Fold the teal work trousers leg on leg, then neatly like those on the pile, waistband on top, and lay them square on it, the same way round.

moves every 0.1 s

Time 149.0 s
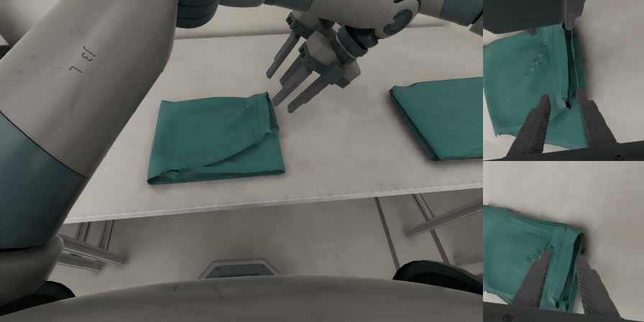C557 R524599381449585489585552506042e616539328 L525599355448585505586552505043e482521326 E497557

R506486498500500497500 L485480494500499493500
R508486497500500495503 L478479492500499491505
R510483496501500494500 L470476490499499488500
R511481494501500493504 L464474488499499485504
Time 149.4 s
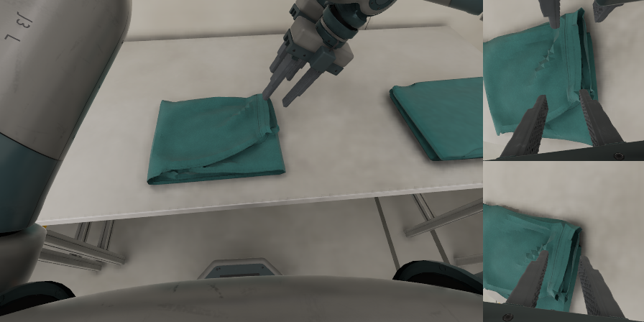C557 R527595381453588489588548506049e617535327 L518592352458591504591542506052e469513329 E497557

R510482492501500492500 L458479489499499484500e421478508
R509486491501500491505 L455486491499499484504e420485505
R506491489501500492500 L452494492499499486500
R504495488501500493504 L451498493499500488505
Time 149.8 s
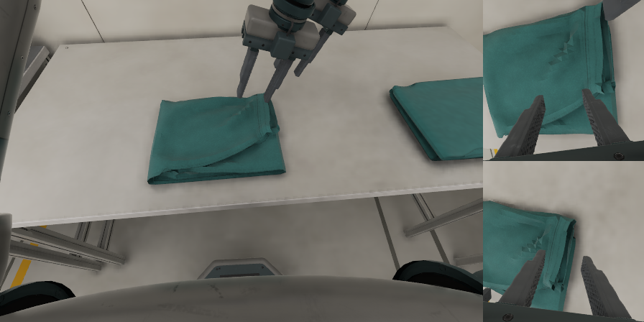C557 R530590378461592490592540506058e617529326 L504588350474597503596525507061e443507331 E497557

R502498487501500494500 L450499494499500489500
R501499485502501494505 L449500494499500490504
R500499484502501495500 L448501494498500490500
R499499482503501495504 L447501494499500490504e427510486
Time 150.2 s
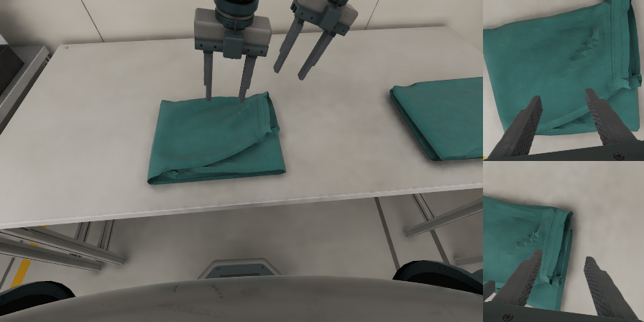C557 R530590374467594492594534506067e618526324 L488588348486599503599513506069e418508329 E497557

R498500480502500495500 L446501494499499490500e426511481
R496500478502500495505 L446501494499499489504e427514477
R495499477502500495500 L445501493499500489500e427516472
R494499476502501495504 L444502494499500489504e428520468
